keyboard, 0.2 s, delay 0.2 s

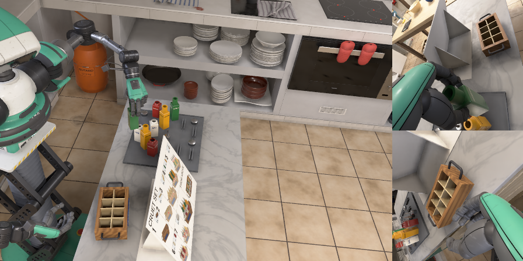R -362 1093 783, 30 7 95, 63 74 -26, 30, tips 15 24 125, 21 70 125, 4 69 125, -12 70 122, -28 72 109. L -179 976 1220, -1 100 1, -40 -1 92, 32, tips 15 -22 124, 24 -70 126, 6 -70 125, -10 -43 56, -22 -42 51. Base. Camera 1232, 6 66 75, 100 -9 0

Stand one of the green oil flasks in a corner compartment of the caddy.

L> a6 f2 s48 q7 x15
